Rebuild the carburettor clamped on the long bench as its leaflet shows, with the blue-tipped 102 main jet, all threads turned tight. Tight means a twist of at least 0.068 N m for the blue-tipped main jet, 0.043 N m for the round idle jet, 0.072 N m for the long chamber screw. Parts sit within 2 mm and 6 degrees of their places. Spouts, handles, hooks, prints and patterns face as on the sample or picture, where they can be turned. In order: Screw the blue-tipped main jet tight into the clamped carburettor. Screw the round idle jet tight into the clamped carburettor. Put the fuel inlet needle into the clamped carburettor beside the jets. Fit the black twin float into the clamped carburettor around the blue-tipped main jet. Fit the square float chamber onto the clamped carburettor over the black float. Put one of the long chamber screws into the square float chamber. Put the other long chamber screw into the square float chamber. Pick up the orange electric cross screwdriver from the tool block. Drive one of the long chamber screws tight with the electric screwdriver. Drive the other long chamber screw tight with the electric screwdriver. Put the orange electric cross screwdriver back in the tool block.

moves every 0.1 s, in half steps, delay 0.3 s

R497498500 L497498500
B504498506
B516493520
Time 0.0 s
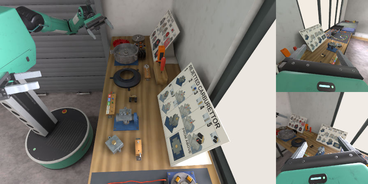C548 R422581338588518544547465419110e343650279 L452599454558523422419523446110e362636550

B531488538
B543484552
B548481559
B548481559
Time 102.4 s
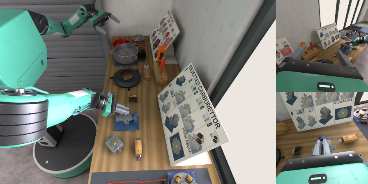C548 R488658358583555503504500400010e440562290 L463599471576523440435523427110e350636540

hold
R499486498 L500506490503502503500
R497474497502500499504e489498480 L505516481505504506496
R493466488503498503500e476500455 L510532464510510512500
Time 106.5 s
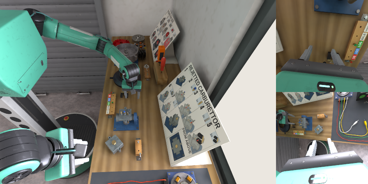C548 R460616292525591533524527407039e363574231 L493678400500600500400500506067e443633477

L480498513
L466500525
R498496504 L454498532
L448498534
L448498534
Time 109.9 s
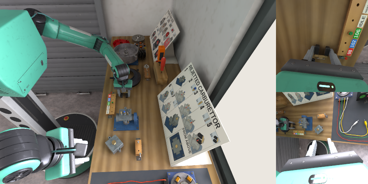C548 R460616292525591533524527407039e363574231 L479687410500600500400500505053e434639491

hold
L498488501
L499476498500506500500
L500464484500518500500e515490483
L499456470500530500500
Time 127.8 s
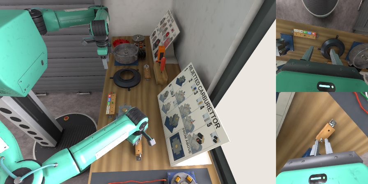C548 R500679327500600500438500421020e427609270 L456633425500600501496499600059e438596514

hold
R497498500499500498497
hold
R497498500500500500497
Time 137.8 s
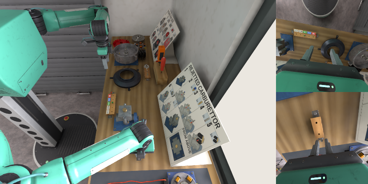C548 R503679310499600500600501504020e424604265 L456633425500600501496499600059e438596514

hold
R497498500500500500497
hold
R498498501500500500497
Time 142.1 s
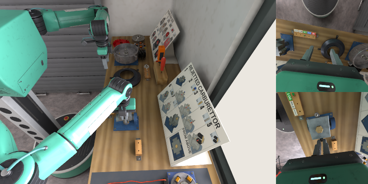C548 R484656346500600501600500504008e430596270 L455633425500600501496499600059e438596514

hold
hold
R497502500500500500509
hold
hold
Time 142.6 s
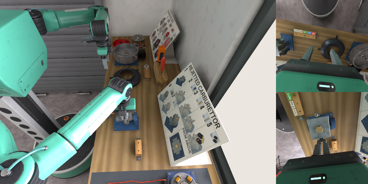C548 R484656346500600501600500504008e430596270 L456633425500600501496499600059e438596514

hold
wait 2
R498486501 L508500507500500497500
R497476497502500499503 L521502514499500493500
R491468482505500496500 L540508524500500487500
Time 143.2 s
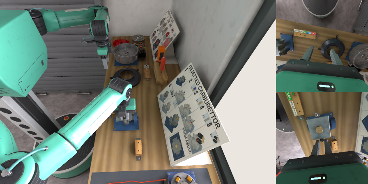C548 R484656346500600501600500504017e430596270 L456633425500600501496499600059e438596514

R481468464508500494504 L559510535501500482503
R470466440511500491500 L573512544501500479500
R462466420514500489504 L586514549501500476500
R457468411516500487500 L590516551502498473500
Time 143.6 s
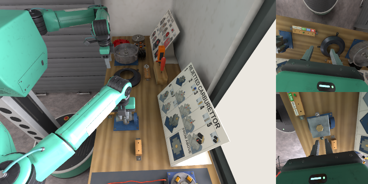C548 R484652345501600502600499504020e429595268 L461634428505600501496499600059e436596516

R455470408517500489504 L591514553502498473500
R457470409517500489500 L591514555502500473500
R457470409516500487504 L591514555500500472500
R456472410516500487500 L591514553500500472500
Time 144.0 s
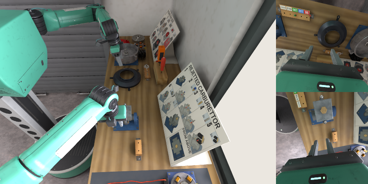C548 R477645329509599512600491503028e412593251 L478637439522598502496499600062e431597522

R456472410516500487503 L592514554502500473503
R461472416516500487500 L591514553502500473500
R465476428512500490500 L589514554502500473500e491506508
R474482449509500492500 L589512554500500472500
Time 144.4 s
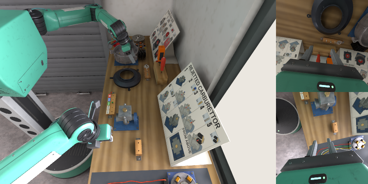C548 R469640312517596522598483502036e387591237 L495640449538593502496499600062e426599527

R483490470 L589510554500498472500
R493494485502500499500 L580512549501500476500
L568510540499500480500
R498498501 L548506528500500484500
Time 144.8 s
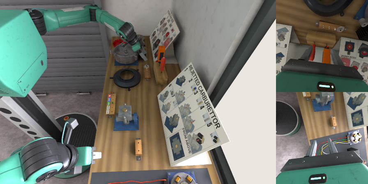C548 R461634294525591533596474500039e366588231 L517644462557582503496499600065e424600529

L528502516500500490500
L511500507
hold
L498498501
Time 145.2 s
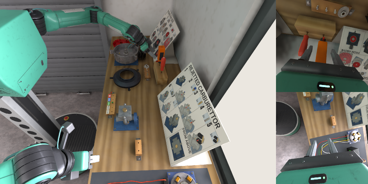C548 R461634292526591534596473499039e363588231 L531646471567574504495499600065e424603528

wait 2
L503502500499498498500
L510508500499496498500
L523512500
L534514501
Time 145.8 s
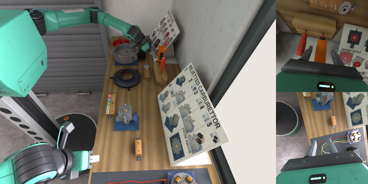C548 R460634292526591533596473499039e363588231 L534646472569572504495499600065e424603528

L537512501
L535510502
L527506502
L517502502
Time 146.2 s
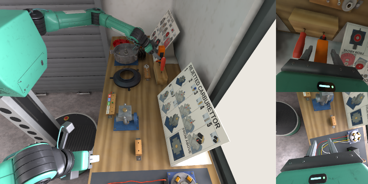C548 R460634292526591533596473499039e364588231 L540649472569572505493500600065e427605525

L507500502
hold
hold
L498498501502498499460
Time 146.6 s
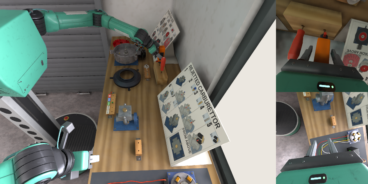C548 R461634292526591533596473499039e363588231 L545651472569572505493500600065e430605521

L498498501502498499460
L497498500500500500460
L497498500500500500490
L498498501500500500490
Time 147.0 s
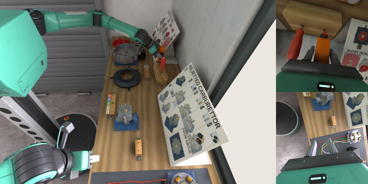C548 R460634292526591533596473499039e363588231 L546651472570571505493499600053e430606521

L497498503500500500490
hold
hold
hold
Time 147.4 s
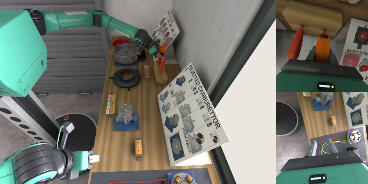C548 R460634292526591533596473499039e363588231 L546651472570571506493499600042e430606521

hold
L498486501
L498472501
L497450500
L496436501
L497432500
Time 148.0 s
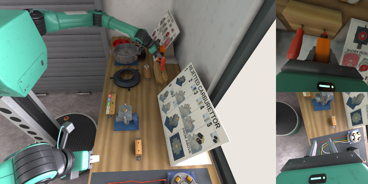C548 R461634292525591533596473499039e363588231 L546650472570572506493499600042e430605521

L497436500
L497438497500502500500
L494440492500506500500
L481436469500512500500
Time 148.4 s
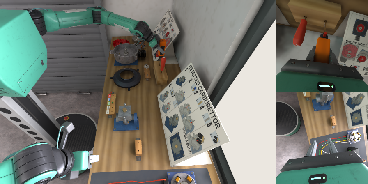C548 R460634292526591533596473499039e363588231 L546638472570572506493499600042e431601522

L466436445500514500500
L455448421500516500500
L446464407500518500500
L444478401500520500500
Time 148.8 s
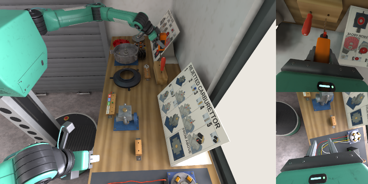C548 R461634292525591533596473499039e363588231 L543625468570572502499499600042e431596522

L442486403500520500500
L442492403499520498500
L441492401499520498500
L441492401498518501500
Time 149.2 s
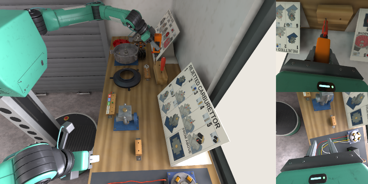C548 R460634292526591533596473499039e363588231 L533619448569572493512498599042e433594521

L440490400498518501500
L440492402500520500500
L440492402500520500500
L440490402500518500500
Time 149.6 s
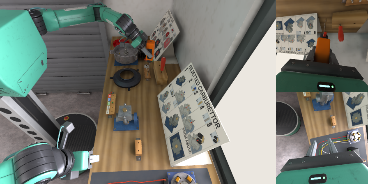C548 R460634292526591533596473499039e363588231 L521618426567572483526499597042e437594516

L441490404500518500500
L440492402500520500500
L440492402498520501500
L440490402498520501500
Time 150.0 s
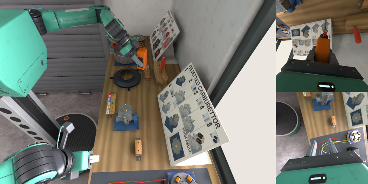C548 R460634292526591533596473499039e363588231 L509617405564572474539499592042e443594507

L442490405500518500500
L445492413499518498500
L451492424499516498500
L462494446500512500500
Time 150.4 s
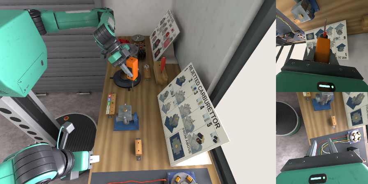C548 R460634292526591533596473499039e363588231 L497616383559572465552499585042e450593494

L477494468
L488496489498502501500
L494496499
hold
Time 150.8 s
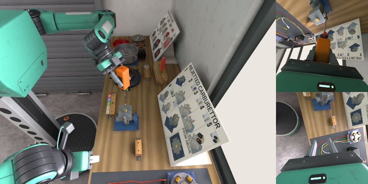C548 R460634292526591533596473499039e364588231 L488615368556572459560498580042e454592482

hold
L497502503499500498500
L497510503
L495514504500500497500
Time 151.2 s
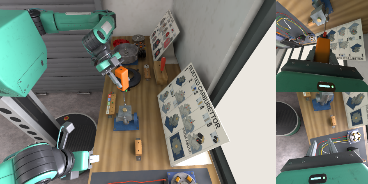C548 R461634292526591533596473499039e364588231 L487615367555572459561499579042e455592480

L495512504
L497510503
L497510503
L497508503
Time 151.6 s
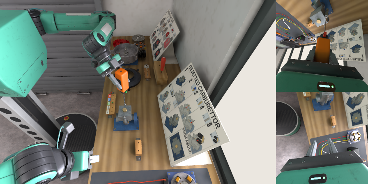C548 R460634292526591533596473499039e364588231 L487618367556572459561498579042e454594481

L497510503
L498512501500500500500
hold
hold
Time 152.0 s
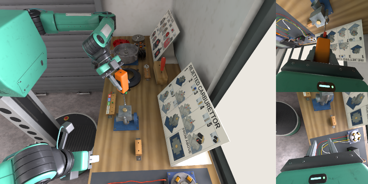C548 R460634292526591533596473499039e364588231 L487619367556571458561498579042e454595481

hold
hold
L500512503
hold
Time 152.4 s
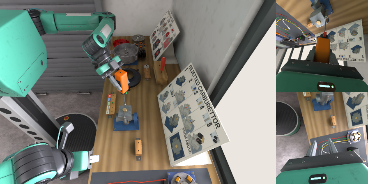C548 R460634292526591533596473499039e364588231 L487619367557571458561498579042e454595481

hold
hold
hold
hold
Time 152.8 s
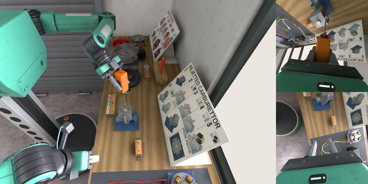C548 R460634292526591533596473499039e364588231 L487619367557571458561499579042e454595481

hold
hold
hold
hold
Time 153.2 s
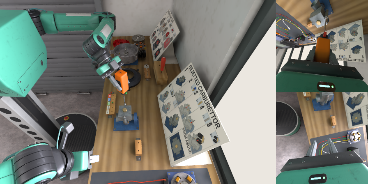C548 R460634292526591533596473499039e364588231 L487619367557571458561499579042e454595481

L498510501
hold
hold
L500510503
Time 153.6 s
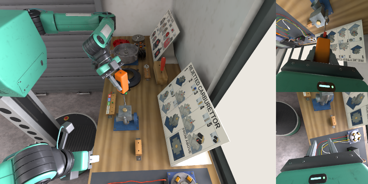C548 R460634292526591533596473499039e364588231 L487620367557571458561499579042e454595481

hold
L500510503
hold
hold
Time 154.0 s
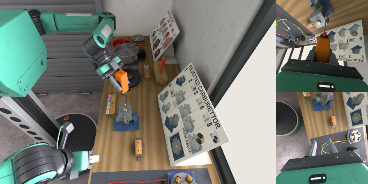C548 R460634292526591533596473499039e364588231 L487620367557571458561499579042e454595481

L498510501
hold
L498510501
hold
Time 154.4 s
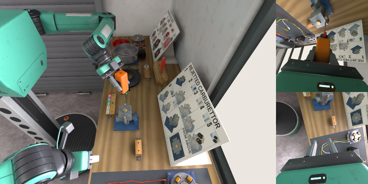C548 R460634292526591533596473499039e364588231 L487620367557571458561499579042e454596481

L500510503
hold
L500510503
hold
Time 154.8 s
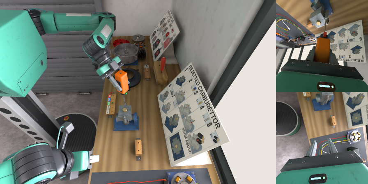C548 R460634292526591533596473499039e364588231 L487620367557571458561498579042e454596481

L498512501
hold
hold
hold
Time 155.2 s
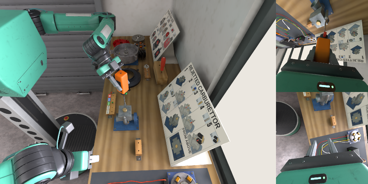C548 R460634292526591533596473499039e364588231 L487620367557571458560499580042e454596481

L497512500
hold
hold
hold
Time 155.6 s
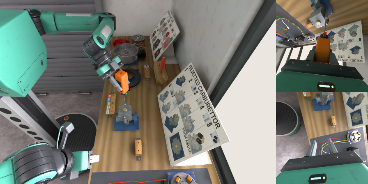C548 R460634292526591533596473499039e364588231 L487620367557571459559499580042e454596481

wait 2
L498502501
L498488501
L499472496
L497456487
L494450464
L492480445
L498498424
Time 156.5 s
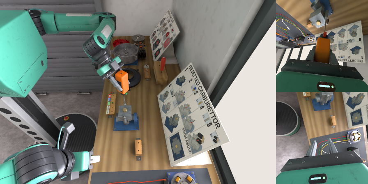C548 R461634292525591534596473499039e364588231 L487620367556572460560499580042e454595480

L503504423
L499508444
L496510473
L495504494
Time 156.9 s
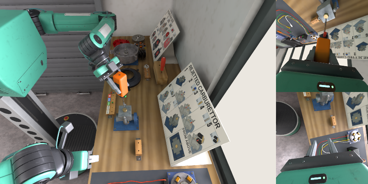C548 R460634292526591533596473499039e363588231 L487614357556571458561498579042e457591469

hold
hold
hold
L498506501
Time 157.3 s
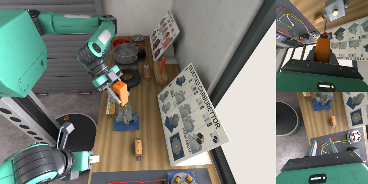C548 R461634292525591534596473499039e364588231 L488616346556571458561498579042e458591461

L501514502
L503514503
L498512504
L497512503
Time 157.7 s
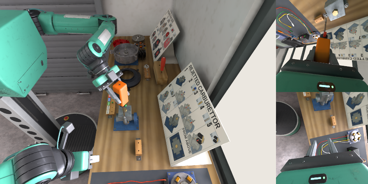C548 R460634292526591533596473499039e364588231 L488617346556571458561498579042e458592461

L498514501
L501516502
hold
hold
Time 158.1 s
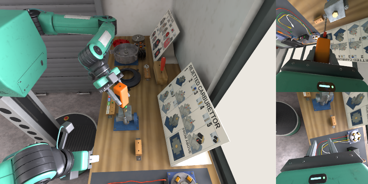C548 R460634292526591533596473499039e364588231 L488619347556571458561499579042e458593461

hold
L501516502
hold
L501516502
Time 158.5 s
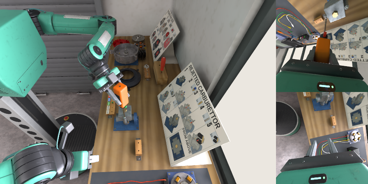C548 R460634292526591533596473499039e364588231 L488619347556571458561499579042e458593461

hold
hold
L501516502
hold
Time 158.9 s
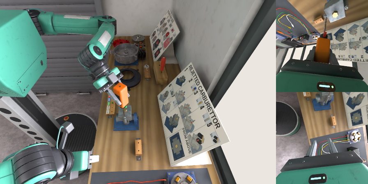C548 R460634292526591533596473499039e364588231 L488619347556571458561499579042e458593461

L501516502
hold
hold
hold
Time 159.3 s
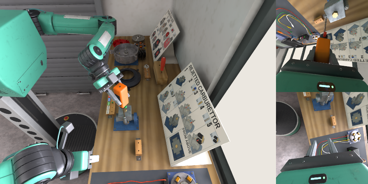C548 R460634292526591533596473499039e364588231 L488619347556571458561499579042e458593461

L501516502
hold
hold
hold
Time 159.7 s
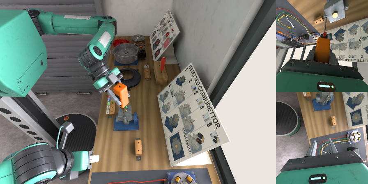C548 R460634292526591533596473499039e364588231 L488619347556571458561499579042e458593461

hold
hold
hold
L501514502
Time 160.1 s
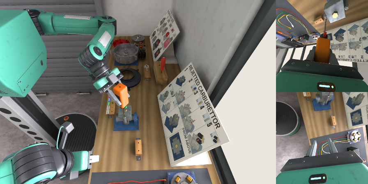C548 R460634292526591533596473499039e364588231 L488620347556571458561499579042e458593461

hold
hold
hold
L500514500
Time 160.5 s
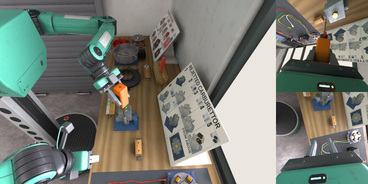C548 R460634292526591533596473499039e364588231 L488620347556571458561499579042e458593461

hold
hold
hold
L498514501
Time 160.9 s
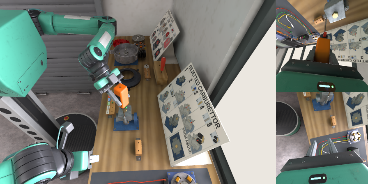C548 R460634292526591533596473499039e364588231 L488620347557571458560499580042e458594461

hold
hold
hold
L500516500
